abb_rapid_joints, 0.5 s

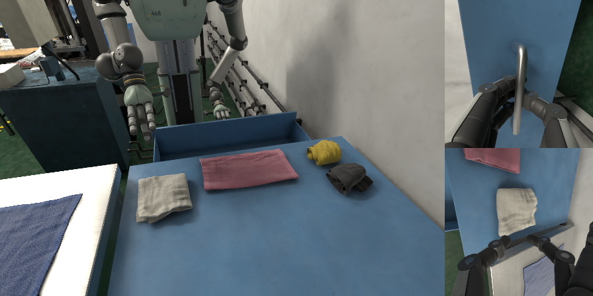R joints 19 -6 -1 109 -61 -91 55, 624 -113 998, 61 8 -79, 79 9 61, 24, tips 0 -22 145, 23 102 129, 0 20 146, -23 103 129. L joints -40 23 -47 89 58 22 26, 241 194 737, 96 2 -28, -28 0 -96, 0, tips 0 5 143, 23 3 145, 0 -7 147, -23 2 145. Torso joints 806. Base. Camera 1197 2 1378, -77 14 -62, 20 98 -2
T_ROB_R: MoveAbsJ [19.3,-5.6,-1.2,108.8,-60.9,-91.1,54.9], vmax, fine, tool0;
T_ROB_R: g_MoveTo 24.2;
T_ROB_R: Set_thumb [0.0,-21.9,144.7];
T_ROB_R: Set_index [23.0,102.3,129.4];
T_ROB_R: Set_middle [0.0,20.1,146.2];
T_ROB_R: Set_ring [-23.0,102.9,128.9];
T_ROB_L: MoveAbsJ [-39.7,23.2,-46.9,89.4,57.8,21.6,25.7], vmax, fine, tool0;
T_ROB_L: g_MoveTo 0.0;
T_ROB_L: Set_thumb [0.0,4.8,143.5];
T_ROB_L: Set_index [23.0,2.5,145.0];
T_ROB_L: Set_middle [0.0,-7.3,147.2];
T_ROB_L: Set_ring [-23.0,2.4,144.8];
Set_torso [806.2];
Set_base [0.0,0.0,0.0];

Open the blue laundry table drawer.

T_ROB_R: MoveAbsJ [19.1,-5.6,-1.2,109.0,-60.9,-91.1,54.9], vmax, fine, tool0;
T_ROB_R: g_MoveTo 24.0;
T_ROB_R: Set_thumb [0.0,-22.1,144.6];
T_ROB_R: Set_index [23.0,103.1,128.8];
T_ROB_R: Set_middle [0.0,20.2,146.1];
T_ROB_R: Set_ring [-23.0,103.0,129.2];
T_ROB_L: MoveAbsJ [-41.9,23.2,-48.6,88.0,61.0,24.2,27.5], vmax, fine, tool0;
T_ROB_L: Set_thumb [0.0,-14.7,131.9];
T_ROB_L: Set_index [23.0,10.1,140.6];
T_ROB_L: Set_middle [0.0,6.9,140.8];
T_ROB_L: Set_ring [-23.0,10.2,140.7];
